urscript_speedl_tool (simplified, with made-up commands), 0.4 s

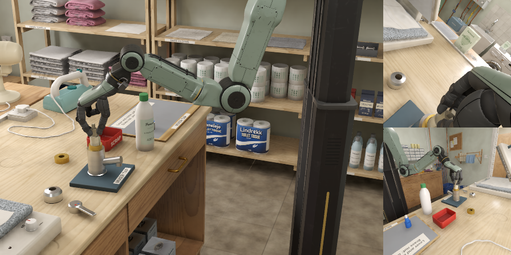R -300 681 1560, 0 100 0, -100 0 6, 8, tips 19 43 148, 32 70 150, 8 72 149, -14 50 71. Camera 850, 0 40 92, 100 -1 0

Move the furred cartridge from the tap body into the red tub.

speedl(in_tool([0.000, 0.000, -0.046, 0.00, 0.00, 0.00]), a=5)
rq_move(255)
set_thumb([0.000, 0.003, 0.000])
set_index([0.000, 0.000, 0.000])
set_middle([0.000, 0.000, 0.000])
set_ring([0.000, 0.003, -0.005])
